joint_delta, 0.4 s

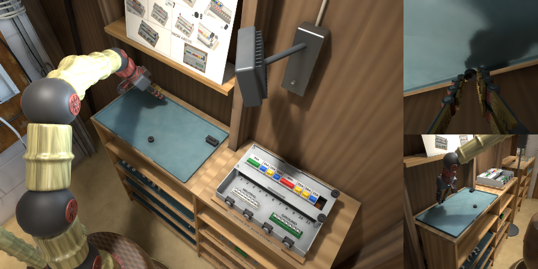R joints -30 16 25 79 -34 45 75, 696 258 65, 46 -19 -87, 39 92 1, 23. Torso joints 14. Base. Camera 66 -386 919, 51 35 -79, 55 -84 -1

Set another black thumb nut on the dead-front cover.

R559415516576505506513490 B500500500
